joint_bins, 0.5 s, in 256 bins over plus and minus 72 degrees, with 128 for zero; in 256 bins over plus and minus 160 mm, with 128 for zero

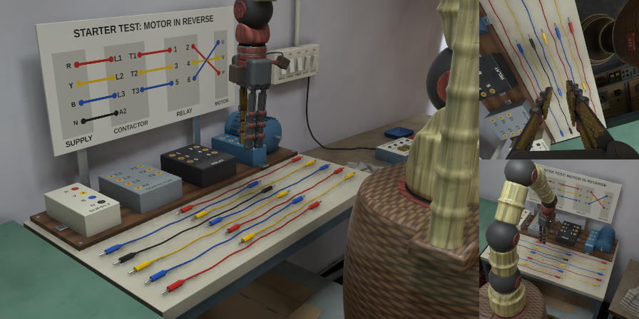R joints 1 5 27 111 5 38 -77, 490 11 193, 0 6 -100, -95 31 2, 30. Torso joints 303. Base. Camera -239 847 561, 63 -69 -35, -74 -67 -1

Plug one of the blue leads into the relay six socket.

114 146 136 117 131 113 112 58 128 128 128 128
